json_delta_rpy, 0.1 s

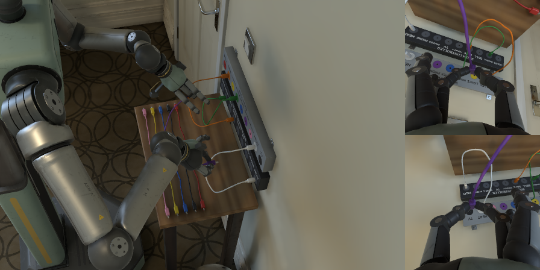R 504 -205 260, 61 13 -79, -8 99 10, 6, tips 0 -13 144, 23 77 145, 0 10 146, -23 77 145. L 519 75 269, 60 -5 -80, -16 97 -18, 6, tips 0 12 144, 23 -80 145, 0 -11 146, -23 -78 145. Base. Camera 241 -971 1551, 17 55 -82, 97 -24 4

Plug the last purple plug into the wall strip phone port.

{"right": {"position": {"x": 11.8, "y": 3.4, "z": -12.3}, "rotation": {"roll": 0.8, "pitch": 0.5, "yaw": 1.5}, "grip": 0.00}, "left": {"position": {"x": 5.1, "y": -2.3, "z": -0.3}, "rotation": {"roll": 0.2, "pitch": -0.4, "yaw": -0.6}, "grip": 0.00}}
